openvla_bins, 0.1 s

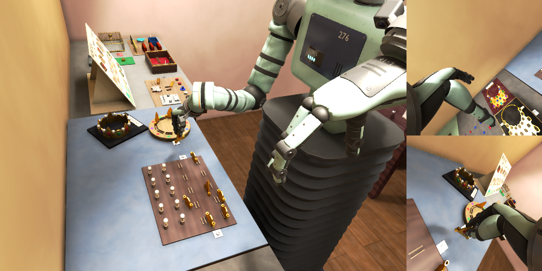R -80 -13 932, -6 80 60, -64 -49 60, 0, tips 12 33 105, 20 45 106, 5 47 105. L 118 24 291, -6 79 61, 94 -17 31, 81, tips 13 10 103, 18 -89 104, 3 -90 105. Base. Camera 651, 6 -79 -61

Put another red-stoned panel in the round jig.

125 118 143 128 130 129 0 128 128 128 128 128 128 128 128 128 128 128 128 128 128 128 255 128 128 128 128 128 128 128 128 128 128 128 128
